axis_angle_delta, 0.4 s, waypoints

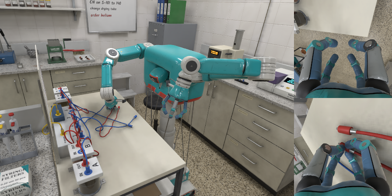R 387 -116 19, -35 -55 -76, 89 7 -45, 4, tips 0 -3 120, 14 0 120, 0 14 121, -6 0 122. L 324 441 244, 31 1 -95, -67 -70 -22, 34, tips 0 24 123, 23 0 123, 0 -24 123, -23 0 123. Base. Camera 760 979 649, -45 -78 -44, -87 49 4

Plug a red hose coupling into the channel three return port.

right position: 0.0 -0.1 -0.6; rotation: 0.99 -0.11 0.10 0.4; gripper: 0.0; thumb: 0.0 3.0 -3.0; index: -4.0 0.0 -4.3; middle: 0.0 -4.0 -4.3; ring: 4.0 0.0 -5.1
left position: 0.1 0.0 0.0; rotation: -0.51 0.86 0.04 0.1; gripper: 3.4; thumb: 0.0 0.0 0.0; index: 0.0 0.0 0.0; middle: 0.0 0.0 0.0; ring: 0.0 0.0 0.0
base: 0.0 0.0 0.0
